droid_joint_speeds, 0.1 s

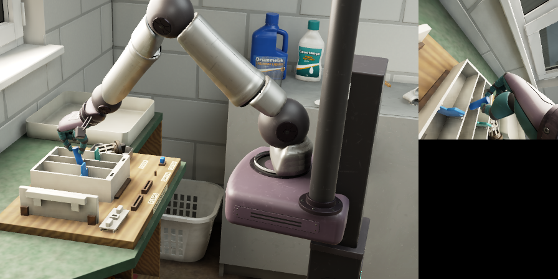R joints -20 48 -31 98 -18 -6 17, 653 -80 133, 10 -37 -92, 99 3 10, 7, tips 16 30 124, 15 61 126, 7 44 68, -10 41 60, -22 40 55. Torso joints 741. Base. Camera -169 1258 819, 28 -88 -39, -95 -32 4

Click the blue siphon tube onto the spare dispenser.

[0.25, -0.06, 0.16, 0.22, -0.19, -0.74, -0.12, 1.00, 0.000, 0.000, 0.000, 0.000, 0.000, 0.000, 0.000, 0.000, 0.000, 0.000, 0.000, 0.000, 0.000, 0.000, 0.000, 0.000, 0.000, 0.000, 0.00]
